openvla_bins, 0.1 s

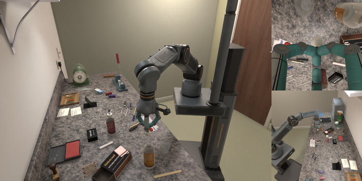R 52 163 691, 4 91 42, -93 19 -31, 1, tips 0 -9 132, 8 5 133, -7 4 132. Camera 559, -4 -91 -42

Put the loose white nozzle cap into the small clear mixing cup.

141 131 126 128 126 127 0 128 128 128 128 128 128 128 128 128
